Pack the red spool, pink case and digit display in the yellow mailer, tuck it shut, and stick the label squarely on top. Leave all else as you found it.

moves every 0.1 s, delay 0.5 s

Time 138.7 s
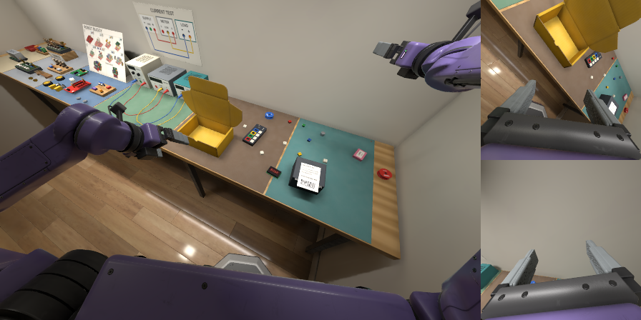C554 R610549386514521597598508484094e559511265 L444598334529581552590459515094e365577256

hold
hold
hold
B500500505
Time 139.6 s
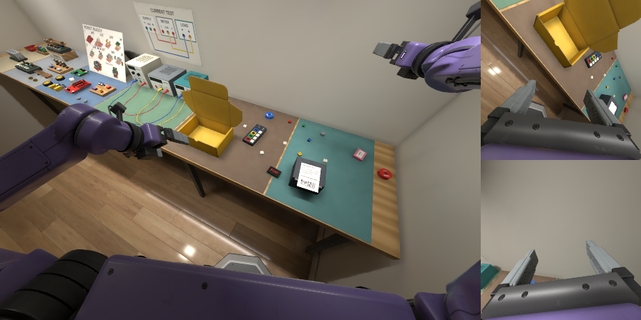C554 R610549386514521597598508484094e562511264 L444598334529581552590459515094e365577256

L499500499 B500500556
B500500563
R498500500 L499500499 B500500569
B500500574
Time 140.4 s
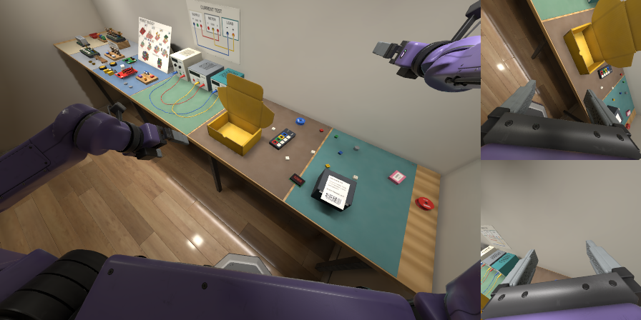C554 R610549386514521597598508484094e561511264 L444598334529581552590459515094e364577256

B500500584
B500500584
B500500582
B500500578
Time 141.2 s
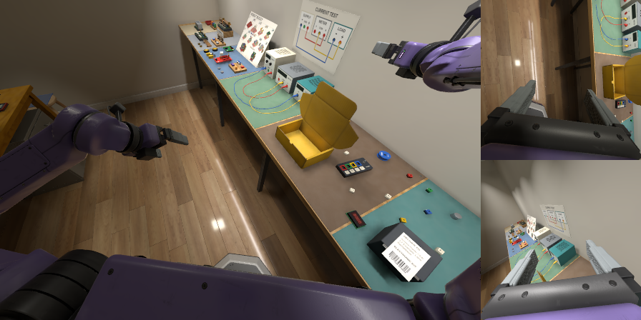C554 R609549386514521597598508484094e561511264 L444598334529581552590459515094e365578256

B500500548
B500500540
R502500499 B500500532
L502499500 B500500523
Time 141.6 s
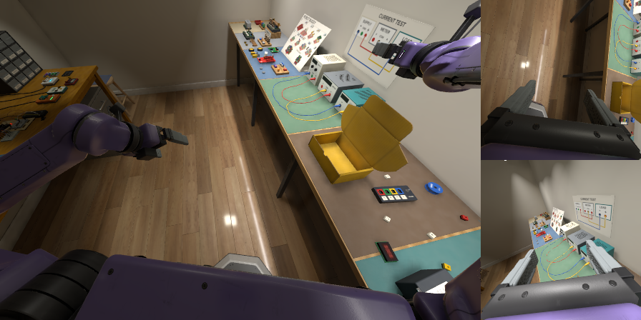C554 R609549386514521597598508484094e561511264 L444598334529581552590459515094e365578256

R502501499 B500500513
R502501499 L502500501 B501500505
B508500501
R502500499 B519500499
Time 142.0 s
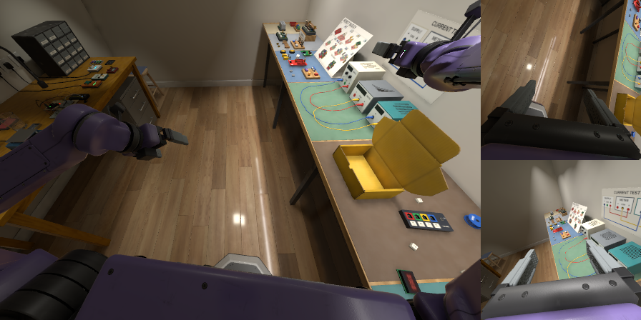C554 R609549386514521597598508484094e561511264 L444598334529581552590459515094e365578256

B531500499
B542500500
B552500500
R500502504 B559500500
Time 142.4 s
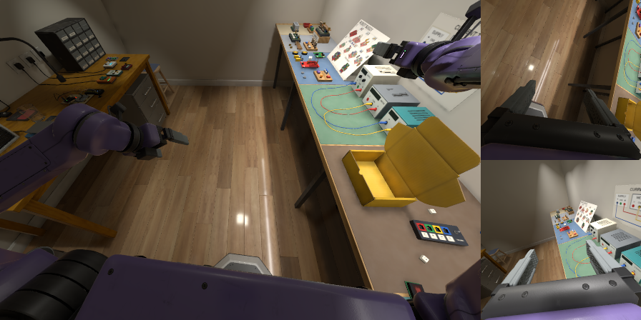C554 R610549386514521597598508484094e561511264 L444598334529581552590459515094e365577256

B564500500
B567500501
B567500500
B565500500
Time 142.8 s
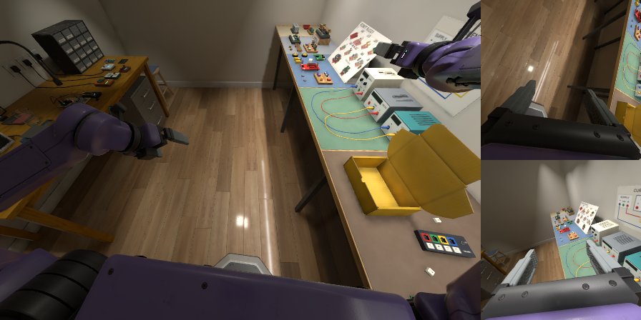C553 R610548385514521597598508484094e562511265 L444598334529580552590459515094e365577257

B561500500
B554500500
B545500500
B535500500
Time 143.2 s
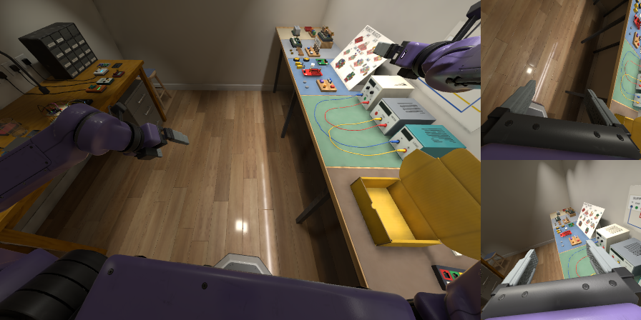C554 R610549386514521597598508484094e561511264 L444598334529581552590459515094e365577256

B524500501
B512500500
B503500498
B500500492
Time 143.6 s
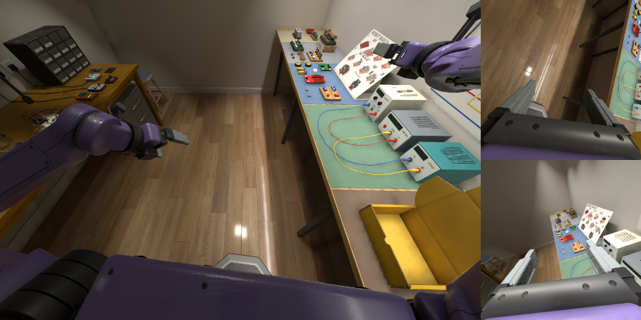C554 R610549385514521597598508484094e561510263 L444598334529581551590459515094e365577255

B499500483
B500500475
R503502501 L502500502 B500500467
B500500460
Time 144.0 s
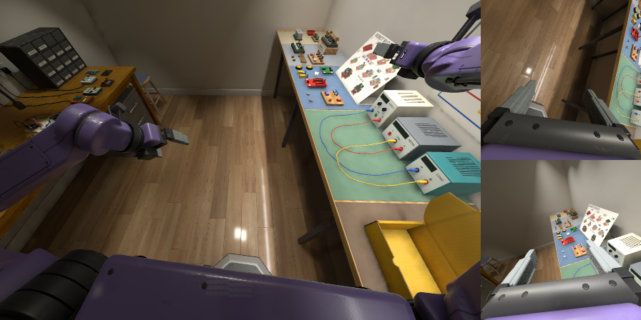C554 R610549385514522597598508484094e561510263 L444598334529581551590459515094e365577255

B500500453
B500500447
R501499499500501500500 B500500441
R501500500 B500500436
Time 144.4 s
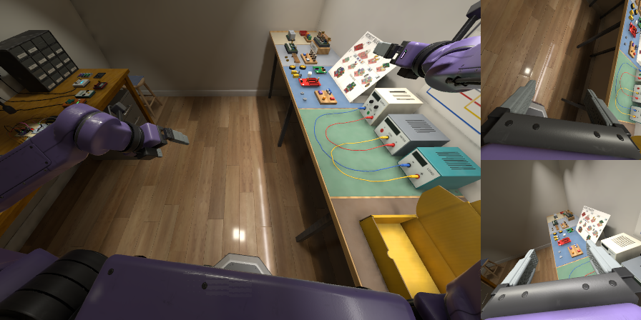C554 R610549386514521597598508484094e562511264 L444598334529581552590459515094e365577256

L501500501 B500500431
B500500426
R501500499 B500500422
L501500499 B500500419
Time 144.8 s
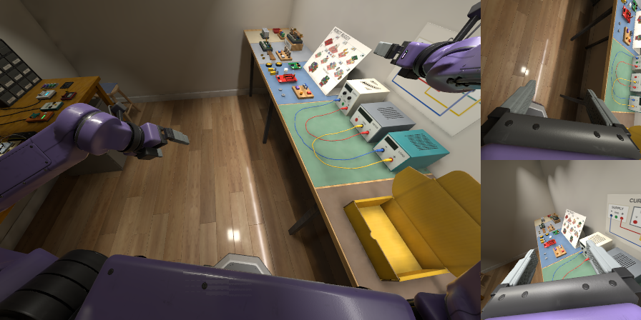C554 R610549385514521597598508484094e562511264 L444598334529581552590459515094e365577256

R501500499 B500500417
B500500415
B500500414
B500500414
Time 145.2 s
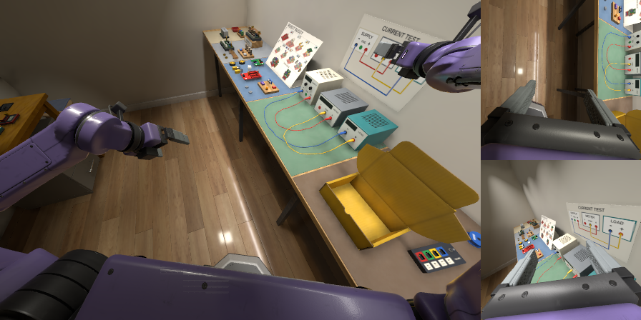C554 R610549385515521597598508483094e563510262 L444598334529581552590459515094e366577260

B500500414
B500500415
B500500418
B500500421
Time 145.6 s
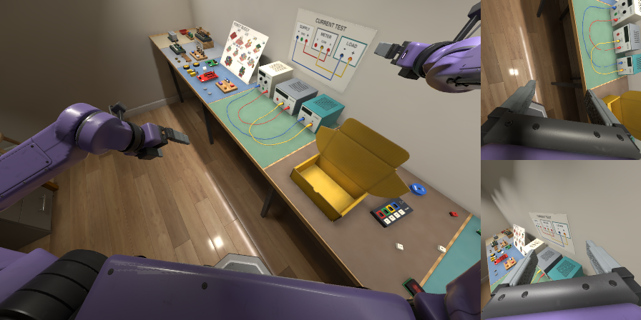C554 R611549385514521597598508484094e561510264 L444598334529581552590459515094e365576256

B500500424
B500500428
B500500433
B500500439
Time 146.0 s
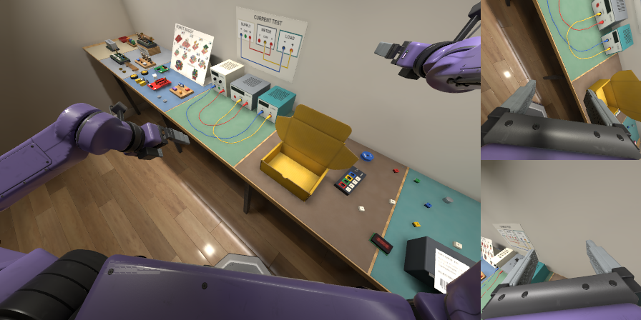C554 R611549385514521597598508484094e561510264 L444598334529581552590459515094e365577256

R499500500 B500500444
B500500451
B500500457
R499500500 L499500500 B500500465
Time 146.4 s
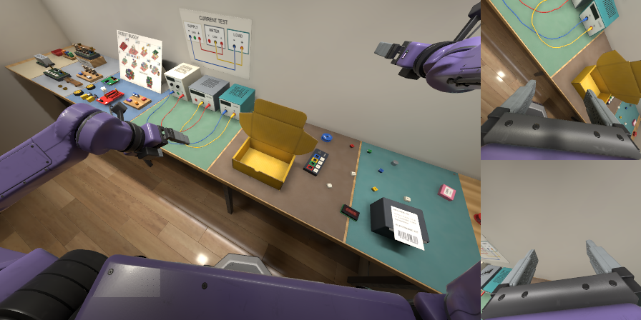C554 R611549385514521597598508484094e561510264 L444598334529581552590459515094e365577256

R499499501 B500500472
R498499501 B500500480
L499500499 B500500488
R498500501 L498500499
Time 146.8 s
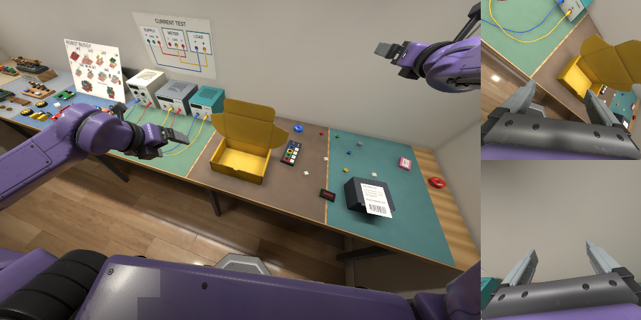C554 R610549385514521597598508484094e561510264 L444598334529581552590459515094e365577256

hold
hold
hold
hold
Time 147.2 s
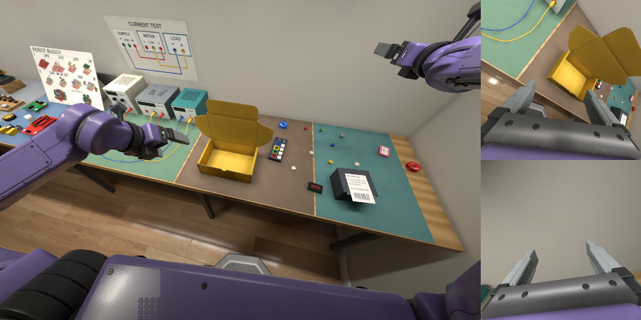C554 R610549385514521597598508484094e561511264 L444598334529581552590459515094e364577256

hold
R500500500500500501500
R499501502502501505500
R498502506504502513500
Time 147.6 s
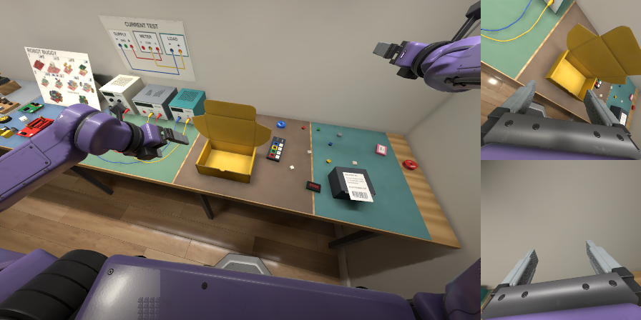C554 R610549386515521597598508483094e561511264 L444598334529581552590459515094e365577256

R497503510507503523500
R498505514510505534500
R499506517512507544500
R501508520515509555500
R505508521518510565500
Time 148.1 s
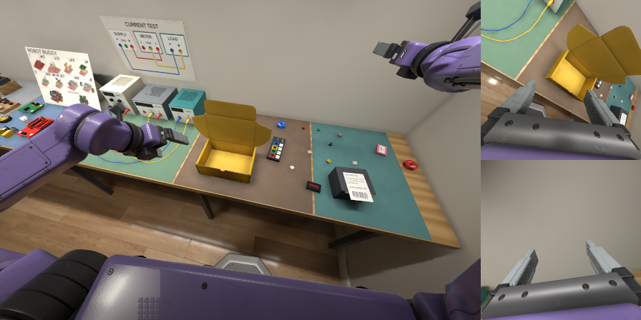C554 R610549386514521597598511483094e561511264 L444598334529581552590459515094e365577256

R510510521521512575500
R518512520524514583500
R526515517526516590500
R536521513528519596500
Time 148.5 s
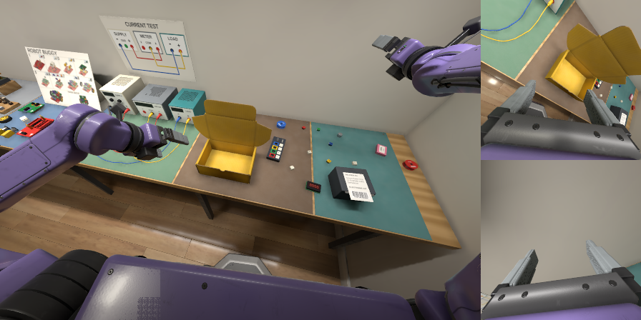C554 R609551391513515598585550481094e565512267 L444598334529581552590459515094e365577256

R545527508531521602500e538526511
R552535502534524605500e538529510
R558544495538528607500e538531508
R561552488540532606500e539533504
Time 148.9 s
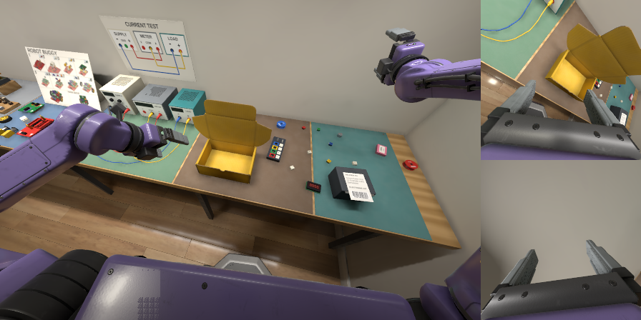C554 R614555399520504598500600496094e578518272 L444598334529581552590459515094e365577256

R562560481542536605500e538534501
R559565475543540602500e537535498
R554569471543544597500e535535495
R547569468542547592500e532534493
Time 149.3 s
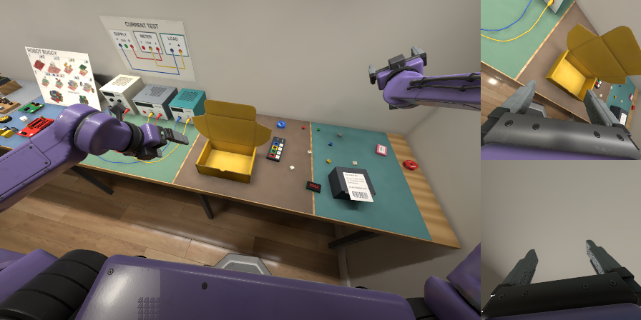C554 R627563401539504592418548532094e588525275 L444598334529581552590459515094e365577256

R539568466540549586500e529531490
R532563466538550579500e526529489
R525556468534549571500e524528487
R519549471530546563500e521526488
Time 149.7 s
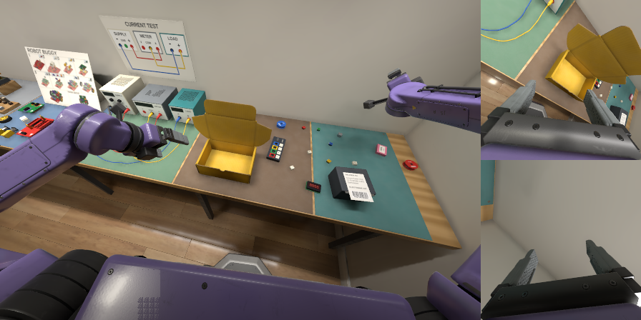C554 R647582395559525577454432557094e600536276 L444598334529581552590459515094e365577256

R515541474526542555500e518522488
R511533478522537547500e514517489
R509525482517532539500
R506518486513525530500
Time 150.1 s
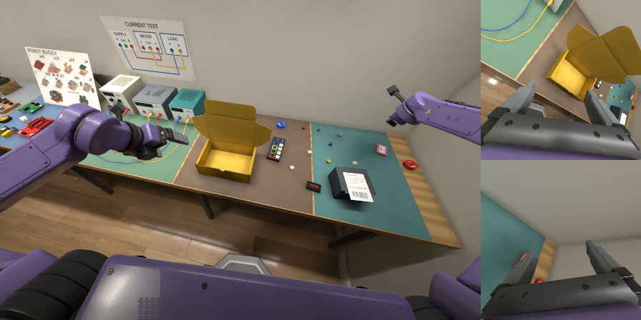C554 R660605384558554561559421513094e611547273 L444598334529581552590459515094e365577256

R504512490509517521500
R502507494505510512500
hold
hold
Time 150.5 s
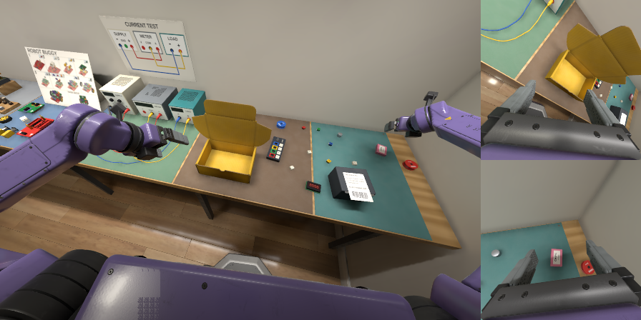C554 R665618376546571554588474459094e617555269 L444598334529581552590459515094e365577256

hold
R501505501500499500474
R502512503
R503525506501497499500
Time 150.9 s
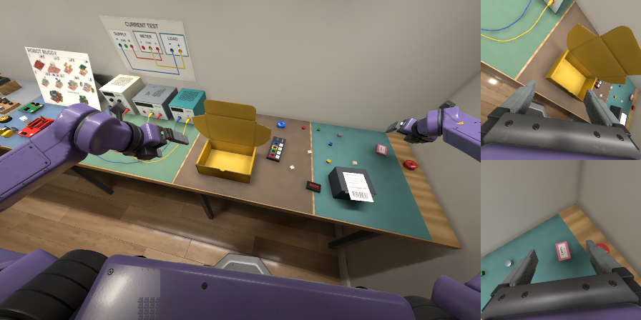C554 R667622373539575553581500441094e620558267 L444598334529581552590459515094e365577256

R504537509501496499500
R505548511501495498500
R506553512501495498500
R506552512502495498500
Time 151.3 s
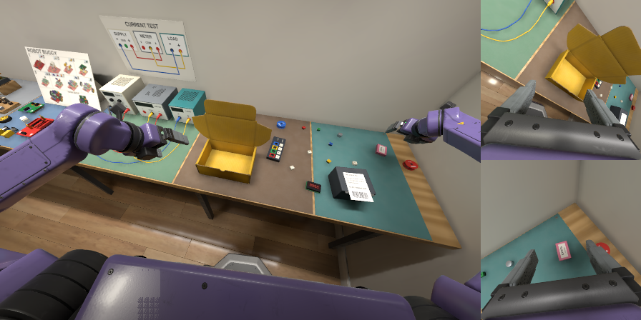C554 R667623373539575553581500441079e620558267 L444598334529581552590459515094e365577256

R506547511502495499500
R505536508
R504526505
R502514503
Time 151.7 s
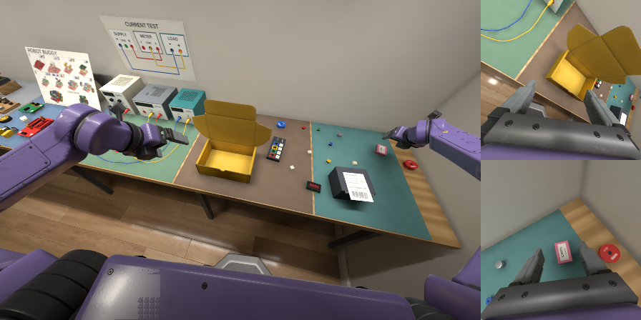C554 R668635376537575555583500444068e619565271 L444598334529581552590459515094e365577256

hold
hold
hold
hold
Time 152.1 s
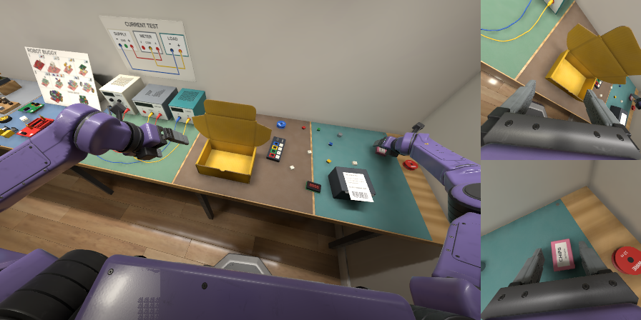C554 R670650379535573558586500449068e615578277 L444598334529581552590459515094e365577256

R500500500500500500468 L501500504501503501460
L501500508502507503460
L502500514503513505460
R500498500 L502499519503517506500
R499493500 L503499522504521507500
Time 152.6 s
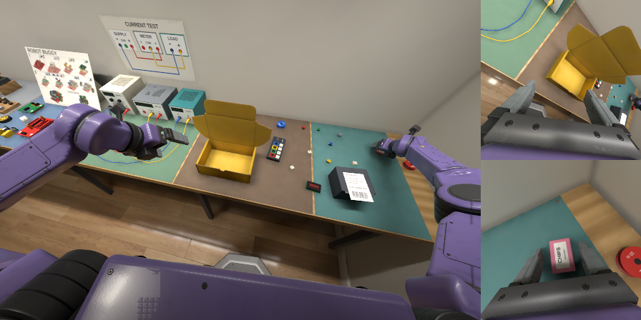C554 R670652380535573558586500449068e613582279 L444598334529581552590459515094e365577256

R498485500500500500493 L503499523504522508500
R491472498500500500504 L503499522505522508500
R480463494499499500500 L503499521505522508500
R463464489499498500500 L502499520505522508500
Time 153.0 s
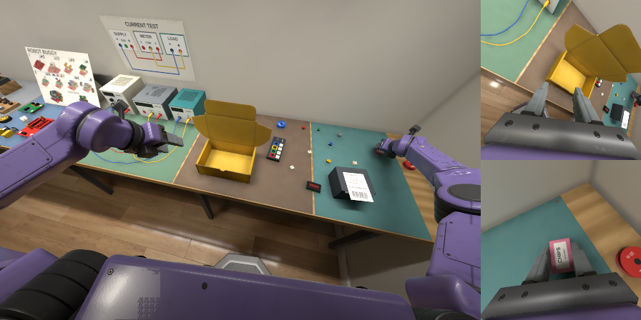C554 R670652380535573558586500449041e613582279 L444598337530581551592462505036e365575258

R447473483499497501500 L502499520505522508500
R436483480499497501500 L502499520505521508500
R431489478498497501500e505461478 L502500520505521508500
R430492478498497501500e502468482 L502500520505522508500
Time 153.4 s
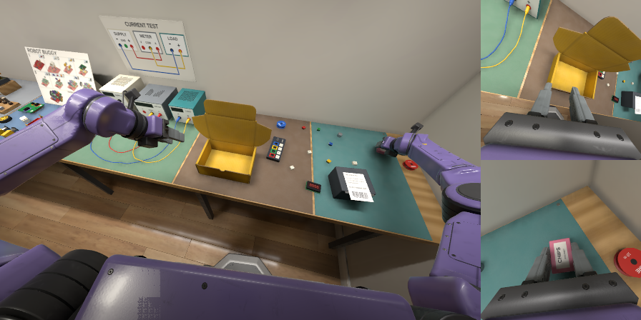C554 R669648380535573558586500449041e614578277 L445598343535581547594469484036e366570262

R429493479498496501500 L502500520505522508500
R429493479498496501500 L502500519505522507500
R429493479498496501500 L502499519505522507500
R429493479498496501500 L502499519505522508500
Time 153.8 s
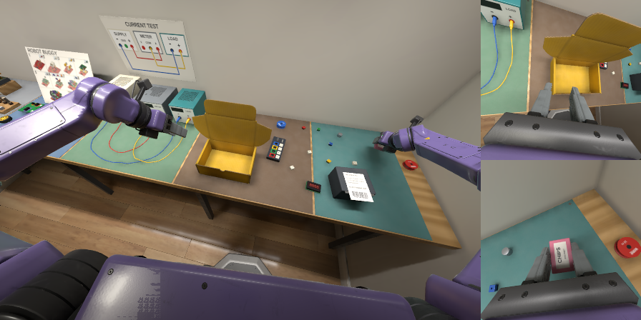C554 R655638376534574559587499451041e619562269 L446597350538582542589480459036e368564267

R429492480498497501500 L502499520505522508500
R428492480498497501500 L502499520505522508500
R429492480498496500500 L502500520505522508500
R429493480498496500500 L502500520505522508500
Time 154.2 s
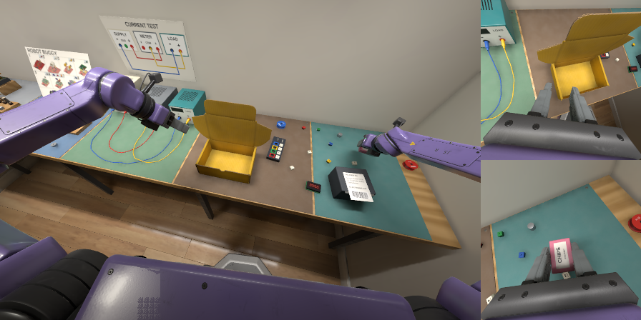C554 R632635368531575559589499454041e620553263 L447597357540584536577490437036e371559273

R429493479498496501500 L501500520505522508500
R429493479498496501500 L501499521505522508500
R430493479498496501500 L501500521505522508500
R430493479e472482521 L502500522505521508500
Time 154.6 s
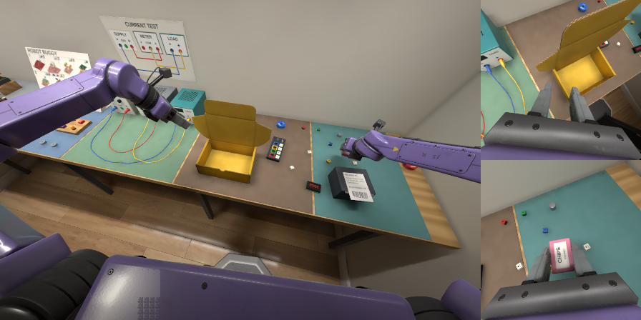C554 R609633362528576558591499458041e618548262 L447597363541586530560500420036e376555279

R430493479498497501500e469482523 L502500522505521508500
R430493479498496501500e466483523 L502502521505522508500
R430493480498496501500 L502504519505522508500
R429494484498496501500 L503508515505522508500
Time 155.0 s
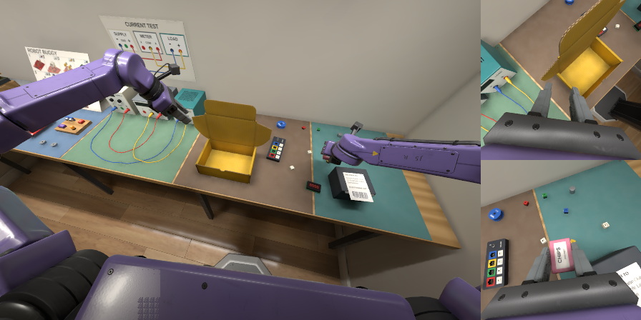C554 R586630355525577558592499462041e613542266 L448597370540588525537509408036e381551285

R428495489499496501500 L504511512505521508500
R428497496499496501500 L504512508504518507500
R428499503498496501500 L503511505503514506500
R429501512498496501500 L502508502502509503500
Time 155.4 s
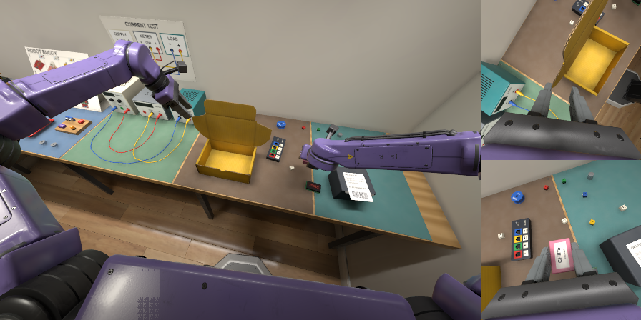C554 R560627347522579558594499466041e601535275 L449598378537591519509517402036e390549294

R431503520498496501500
R434506528499496501500
R438508534499496501500
R444508537499496501500
